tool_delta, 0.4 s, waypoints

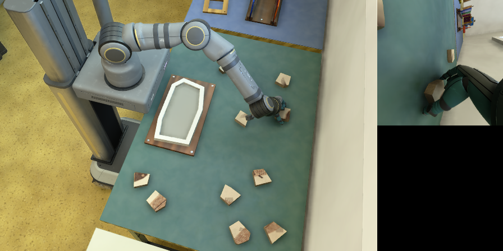R 362 1015 624, 56 81 -17, 28 0 96, 47, tips 12 -2 105, 13 80 106, 5 37 62. Base. Camera 1025, 0 87 49, 100 0 0

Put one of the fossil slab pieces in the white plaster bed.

R497499494500500500493t500505500i500495500m500500500
